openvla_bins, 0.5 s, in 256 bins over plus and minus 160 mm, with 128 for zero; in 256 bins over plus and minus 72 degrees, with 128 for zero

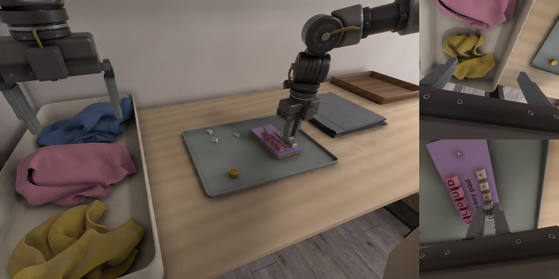R 253 -16 641, -1 80 59, 92 -22 32, 17. L -216 -36 335, -1 81 59, 91 -23 34, 110. Camera 423, 1 -81 -59

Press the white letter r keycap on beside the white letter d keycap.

128 138 136 128 128 128 0 128 128 128 128 128 128 255
